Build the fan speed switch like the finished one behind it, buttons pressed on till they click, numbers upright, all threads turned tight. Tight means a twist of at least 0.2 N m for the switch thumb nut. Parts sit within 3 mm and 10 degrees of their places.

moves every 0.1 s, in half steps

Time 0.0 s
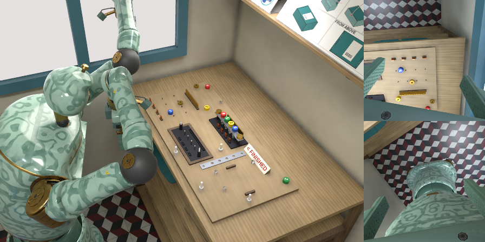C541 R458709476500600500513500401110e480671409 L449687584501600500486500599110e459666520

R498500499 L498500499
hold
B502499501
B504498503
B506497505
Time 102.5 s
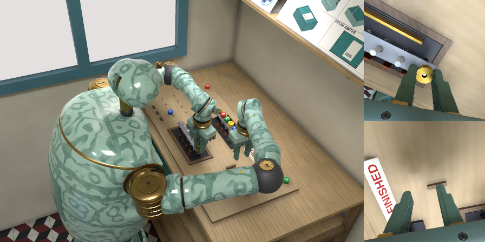C541 R563745491500600500409500459035e564689418 L525752506500600502564501423022e494709570

hold
hold
hold
hold
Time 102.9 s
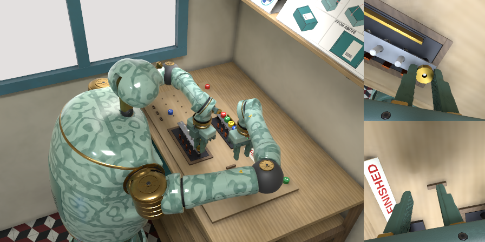C541 R563745491500600500409500459035e564689418 L525752506500600502564501423022e494709570

hold
hold
hold
hold
L500502500500500500510
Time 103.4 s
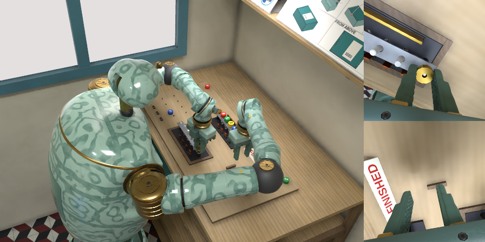C541 R563745491500600500409500459035e564689418 L525752506500600502564501423023e494709570

hold
hold
hold
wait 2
L497496500
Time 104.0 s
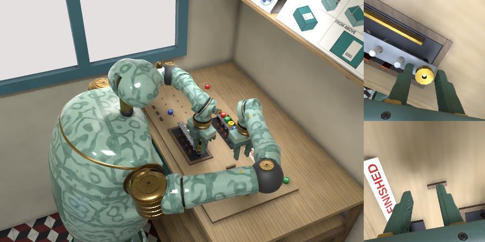C541 R563745491500600500409500459035e564689418 L525753506500600501564501423032e494709569

L497482500
L500462500500498500500
L499442504500494500500
R498498499500498500503 L499430514500488500505
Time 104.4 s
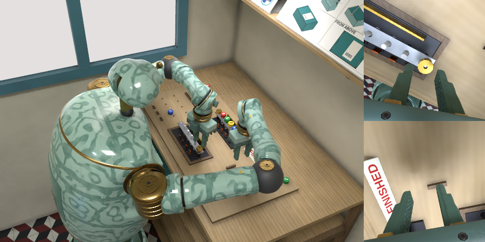C541 R563745491500600500409500459037e564689418 L525743507500600502566501425034e494702570

R496494502500484500500 L500448550500476500500e470462530
R492488504500468500500 L501476587500466500500
R478486511500450500500 L499494605500464500500
R463486513500432500500 L499500608500466500500
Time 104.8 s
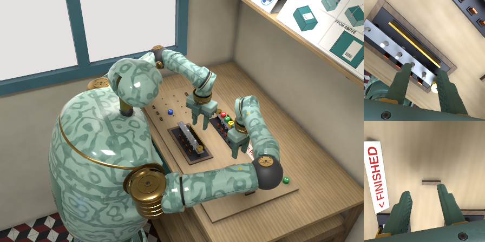C541 R560743492500600500426500433038e563687419 L525738526500600501583500444037e484696580

R451488519500418500500 L500502607500468500500
R442492522499410502500e493490530 L500504607500470500500
R437494526499406502500 L500508609501470498500
R436496525502406501500 L502508608503472500500
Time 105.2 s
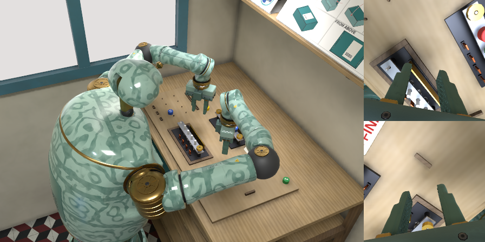C541 R547741498500600500486500401038e562683425 L526739550500600500594500465037e468698589

R433500525502404501500 L500508607502472501500
R434502526502404501500 L499510608500470500500
R437502526499406502500 L500512607501472498500
R441502524499406502500 L500512607501472498500
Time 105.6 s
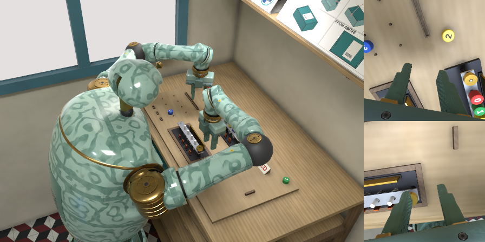C541 R533742503500600499556499417038e558680434 L526742574500600500599500486037e458700593

R451502519502416501500 L500510607501472498500
R463502513502428501500 L502512608503470500500
R476500506500448500500 L501514605502470501500
R489500504500466500500 L501516605500470500500
